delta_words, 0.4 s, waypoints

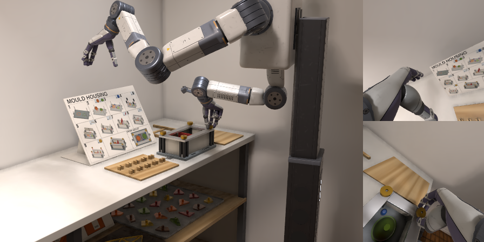R 133 559 2117, 0 100 0, 61 0 80, 21, tips 14 28 124, 26 64 126, 5 65 126, -10 43 56, -22 42 51. L -308 239 1851, 0 100 0, 92 0 -40, 96, tips 15 12 123, 21 -106 124, 4 -106 125, -13 -107 122, -28 -104 102. Base. Camera 666, 0 25 97, 100 0 0

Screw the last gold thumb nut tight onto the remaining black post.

R right 1 tipaway 0 open 16t501493499i498509500m501507500r500499504l501498507 L right 1 up 1 B500500500
